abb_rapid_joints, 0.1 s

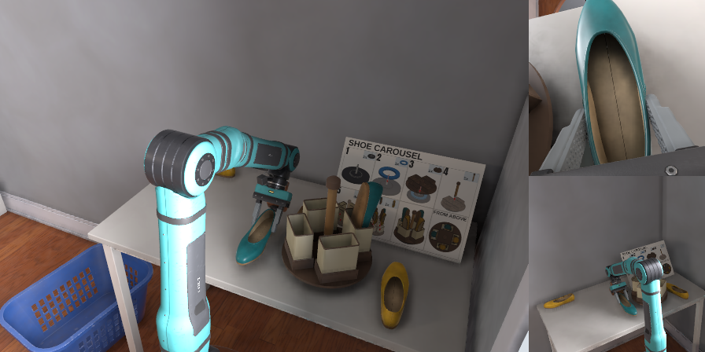R joints 16 1 119 -1 99 -3, 462 -120 59, -61 16 -78, 23 97 2, 58. Camera -599 -334 925, 83 17 -53, 20 -98 0
MoveAbsJ [16.2,1.4,118.9,-0.7,98.5,-3.2], vmax, fine, tool0;
g_MoveTo 57.7;

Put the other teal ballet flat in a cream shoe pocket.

MoveAbsJ [19.2,-4.8,115.9,2.2,99.3,-10.5], vmax, fine, tool0;
g_MoveTo 44.3;
